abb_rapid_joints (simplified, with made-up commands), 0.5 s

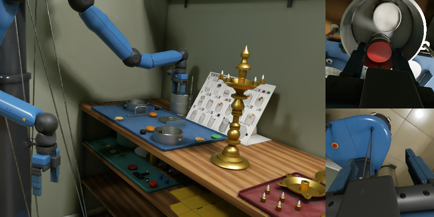R joints 0 -36 111 0 -75 0, 190 -216 749, 0 0 -100, 0 -100 0, 94. L joints 49 41 59 0 -100 1, 469 657 955, 0 0 -100, 76 -65 0, 53. Torso joints 743. Base. Camera 785 -1124 1308, -21 95 -24, 97 24 8
T_ROB_R: MoveAbsJ [-0.1,-36.4,110.7,-0.3,-74.5,0.2], v10, fine, tool0;
T_ROB_R: g_MoveTo 94.0;
T_ROB_L: MoveAbsJ [48.7,41.4,58.6,0.1,-99.8,1.0], v10, fine, tool0;
T_ROB_L: g_MoveTo 53.5;
Set_torso [743.1];
Set_base [0.0,0.0,0.0];

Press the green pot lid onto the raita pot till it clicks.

T_ROB_R: MoveAbsJ [0.0,-36.3,110.7,-0.2,-74.5,0.1], v10, fine, tool0;
T_ROB_L: MoveAbsJ [47.7,39.6,68.3,1.1,-106.5,-1.6], v80, fine, tool0;
T_ROB_L: g_MoveTo 57.5;
Set_base [0.0,0.1,0.0];
